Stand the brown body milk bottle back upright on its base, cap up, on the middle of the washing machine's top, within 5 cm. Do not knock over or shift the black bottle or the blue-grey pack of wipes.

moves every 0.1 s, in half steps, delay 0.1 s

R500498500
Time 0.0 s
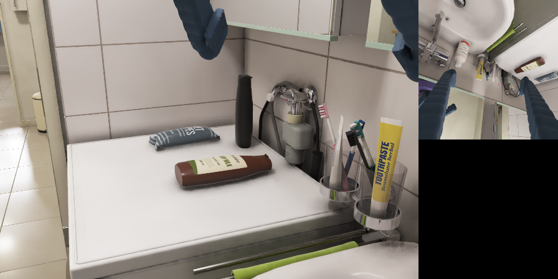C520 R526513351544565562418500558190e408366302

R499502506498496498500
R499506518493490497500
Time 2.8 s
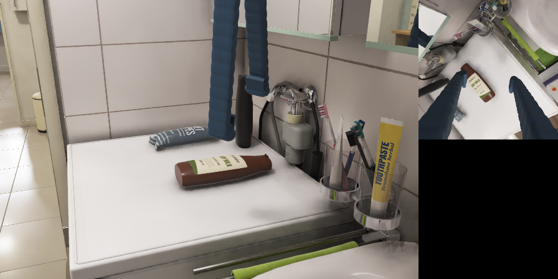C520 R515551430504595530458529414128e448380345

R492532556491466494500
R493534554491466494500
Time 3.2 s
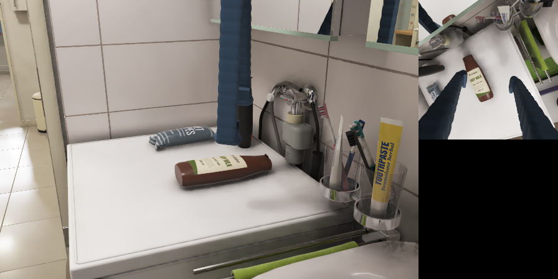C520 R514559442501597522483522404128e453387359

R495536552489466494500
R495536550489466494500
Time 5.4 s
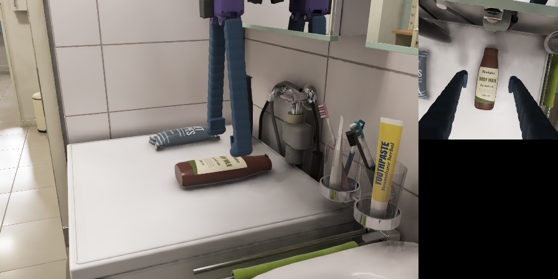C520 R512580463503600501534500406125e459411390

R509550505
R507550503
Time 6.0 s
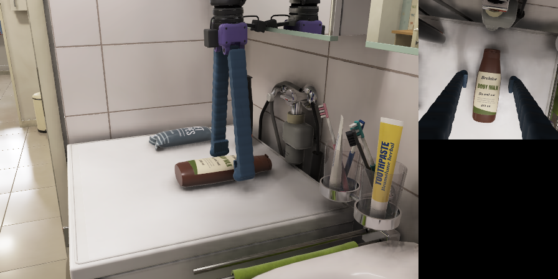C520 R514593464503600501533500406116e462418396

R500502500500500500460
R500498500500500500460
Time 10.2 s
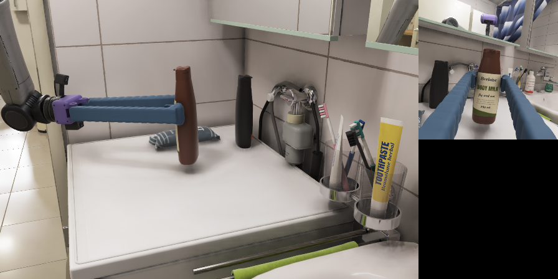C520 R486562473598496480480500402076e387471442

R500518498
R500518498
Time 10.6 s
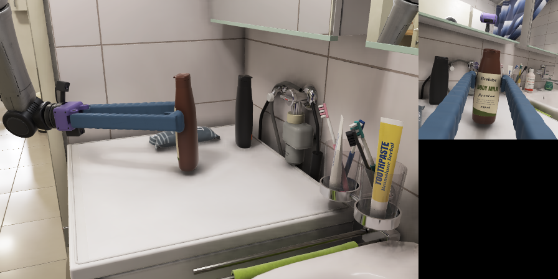C520 R486566473598495480480500402076e387476443

R502508498
R502504500
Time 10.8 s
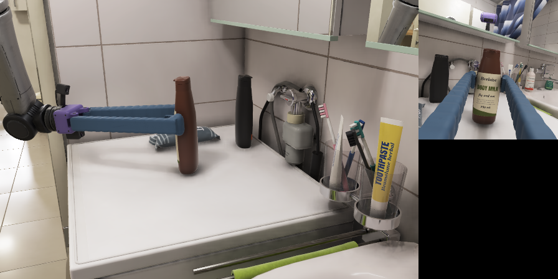C520 R486568473598495480480500402076e387477444

R500500500
hold
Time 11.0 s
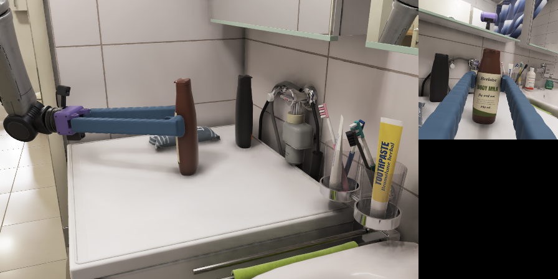C520 R486568473598495480480500402076e387477444

R500496498
hold
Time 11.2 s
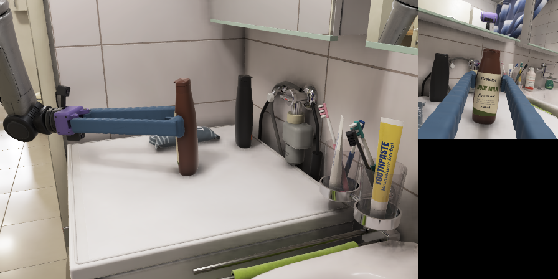C520 R486568473598495480480500402076e387477444

hold
hold
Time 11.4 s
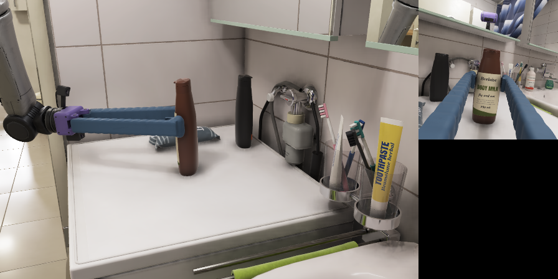C520 R486568473598495480480500402076e387477444

R502500498
R500502498
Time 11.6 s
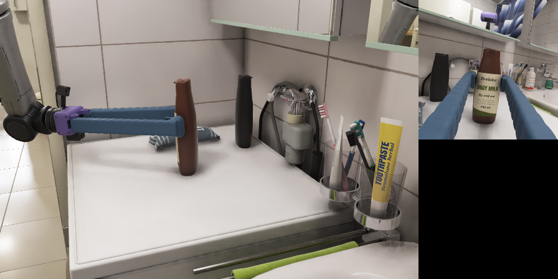C520 R486568473598495480480500402076e387477444

R500504498
hold
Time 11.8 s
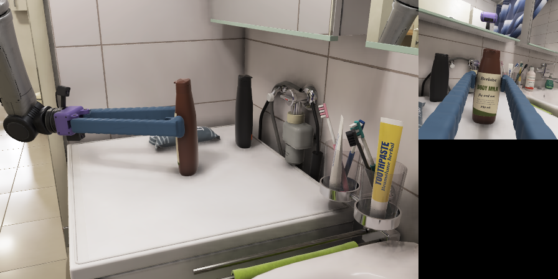C520 R486568473598495480480501402076e387477444

hold
R500504500500500500540
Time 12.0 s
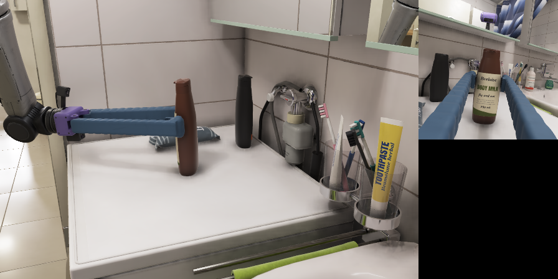C520 R486568473598495480480501402076e387477444

hold
hold
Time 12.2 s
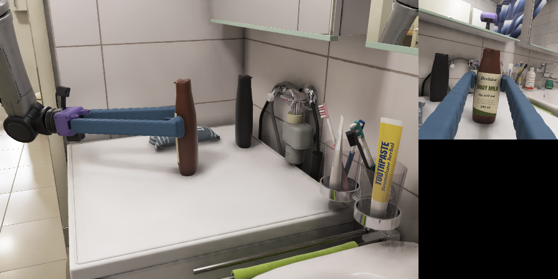C520 R486569473598495480480500402098e387478444

R502498498
R502498498
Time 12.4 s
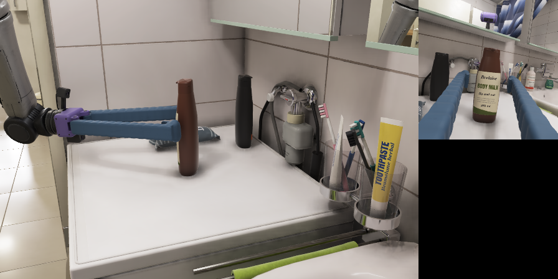C520 R486569473598495480480501402117e387478444

hold
R490496500
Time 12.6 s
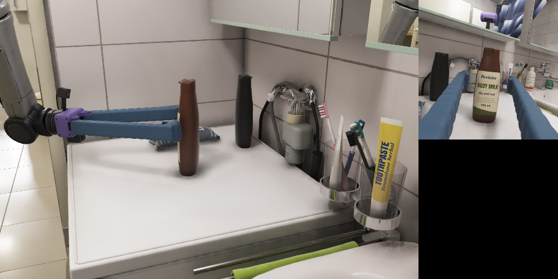C520 R486569473598495480480500402117e387478444

R474494505
R455490508
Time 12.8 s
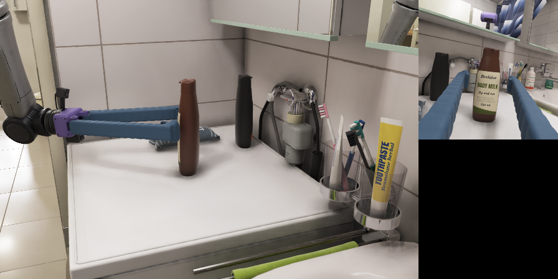C520 R484569473598495480480501402117e385478444

R439486513
R427480515
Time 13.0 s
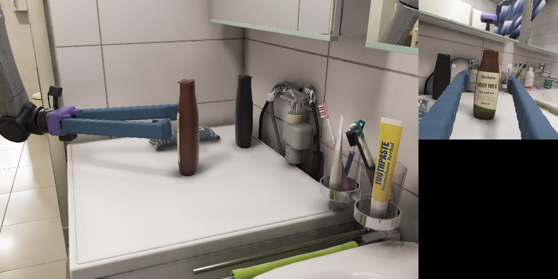C520 R477568475598495480480500402117e380478443

R420474516
R422468516
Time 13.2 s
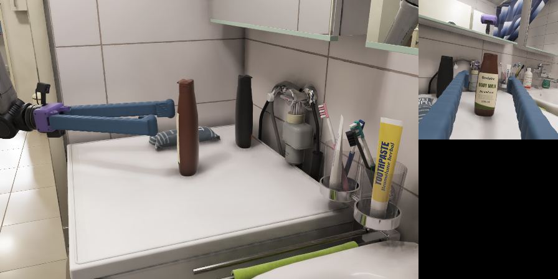C520 R469565476598495481481500402117e374477442

R429464513
R445462510
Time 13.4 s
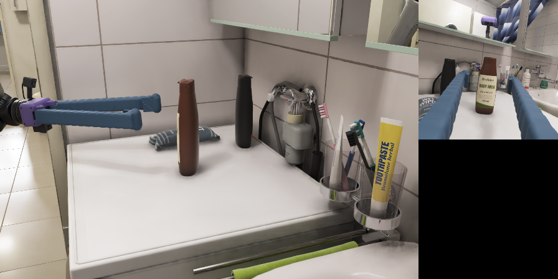C520 R460562478598496481481500402117e369476441

R459464507
R475474507
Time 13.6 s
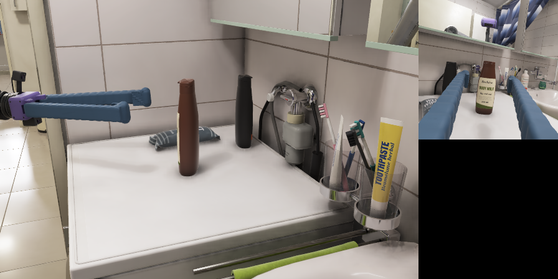C520 R456558479598496481481500402117e366473439

R490486502
hold
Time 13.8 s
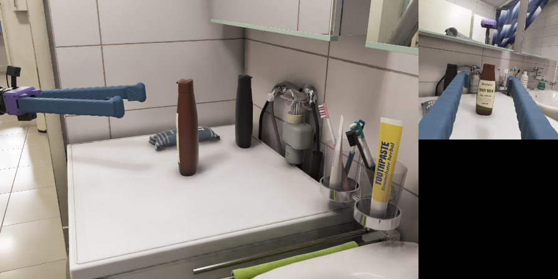C520 R454557479598496480480501402117e366473439

hold
hold
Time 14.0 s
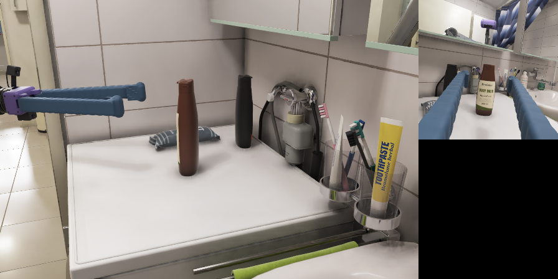C520 R454557479598495480480500402117e366473439

R500498500
hold
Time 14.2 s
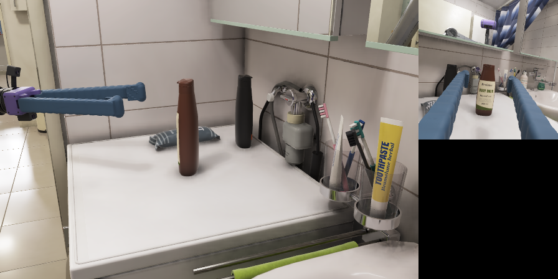C520 R454557479598495480480500402117e366473439

hold
hold
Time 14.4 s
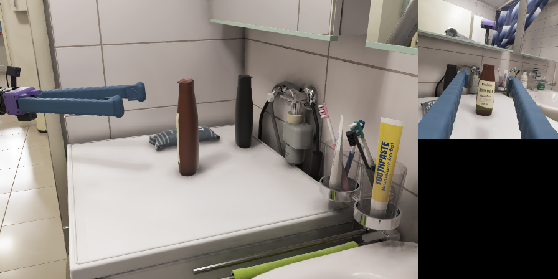C520 R454557479598495480480500402117e366473439

hold
hold
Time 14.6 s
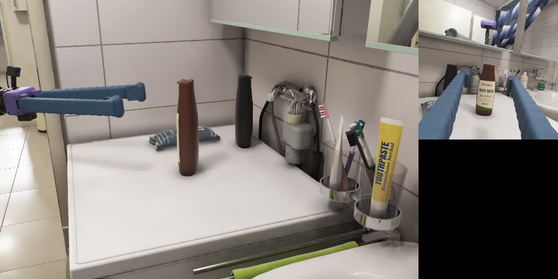C520 R454557479598495480480500402117e366473439

hold
hold
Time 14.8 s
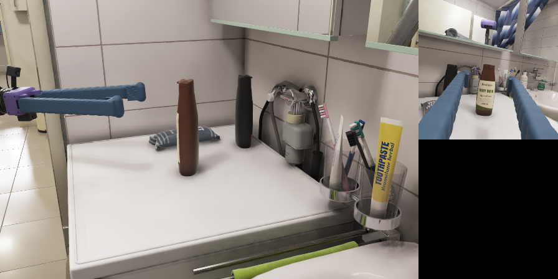C520 R454557479598495480480500402117e366473439

hold
hold
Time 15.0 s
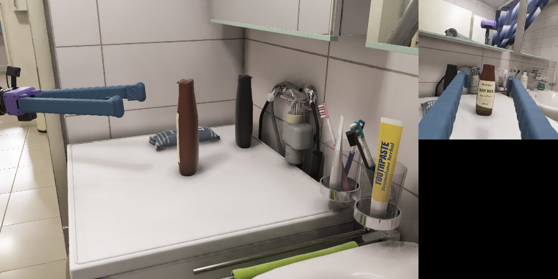C520 R454557479598495480480500402117e366473439

hold
hold
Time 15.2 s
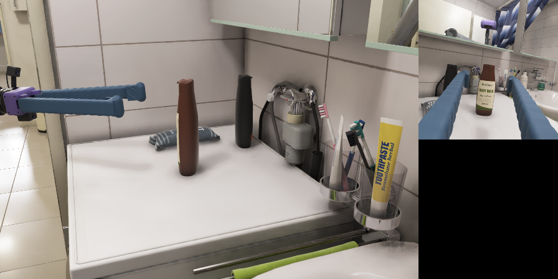C520 R454557479598495480480500402117e366473439

hold
hold
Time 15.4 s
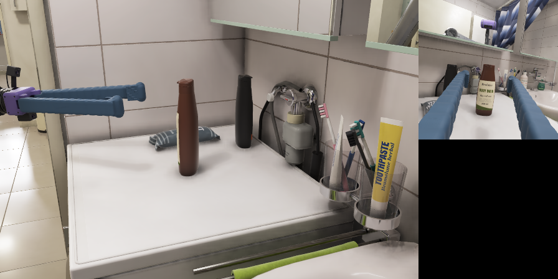C520 R454557479598495480480500402117e366473439

done
